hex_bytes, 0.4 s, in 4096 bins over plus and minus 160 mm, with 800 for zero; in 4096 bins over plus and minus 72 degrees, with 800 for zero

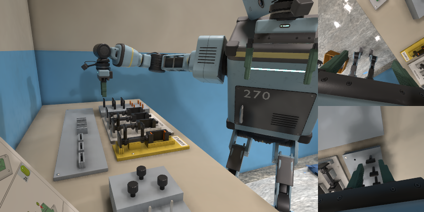R -274 215 991, -1 100 0, -37 0 93, 38. L 271 50 463, 0 100 0, -87 0 49, 110. Base. Camera 300, 1 27 96, 100 -2 0

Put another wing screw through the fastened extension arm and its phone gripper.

80B7F0861800800800A7D800800800800800800000800800800
